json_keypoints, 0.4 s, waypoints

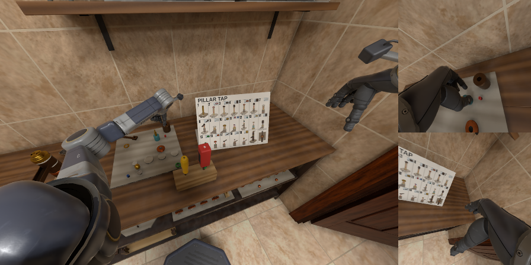R 532 -260 388, 0 0 -100, 100 0 0, 96, tips 15 -12 123, 21 106 124, 4 106 125, -13 107 122, -28 104 102. L 605 409 123, 1 0 -100, -49 -87 0, 8, tips 15 -30 124, 15 -63 125, 6 -44 74, -10 -40 67, -22 -39 60. Base. Head 18 44. Camera 112 26 615, 68 22 -70, 31 -95 0
{"right": {"points": [531.9, -260.3, 507.9, 473.7, -260.3, 388.0, 589.7, -260.2, 387.8], "thumb": [15.0, -12.0, 123.1], "index": [21.1, 105.6, 124.2], "middle": [4.0, 106.3, 125.3], "ring": [-12.5, 106.7, 121.6], "little": [-28.1, 104.4, 102.2]}, "left": {"points": [604.1, 409.1, 243.2, 598.4, 396.6, 123.2, 612.0, 421.0, 123.2], "thumb": [15.3, -30.4, 124.0], "index": [15.2, -63.1, 125.1], "middle": [6.3, -43.6, 74.5], "ring": [-10.1, -40.3, 66.6], "little": [-21.7, -39.1, 59.7]}, "base": [0.0, 0.0, 0.000], "head": [0.315, 0.767]}

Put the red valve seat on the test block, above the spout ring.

{"right": {"points": [531.9, -260.5, 507.8, 473.6, -260.4, 388.0, 589.6, -260.3, 387.7]}, "left": {"points": [604.5, 409.4, 206.1, 603.6, 395.8, 86.1, 605.8, 423.9, 86.2], "thumb": [15.4, -30.2, 124.0], "index": [15.2, -63.8, 125.0], "middle": [6.3, -43.4, 74.7], "ring": [-10.1, -40.6, 66.5], "little": [-21.3, -38.4, 59.5]}, "base": [-0.1, 0.0, 0.000]}
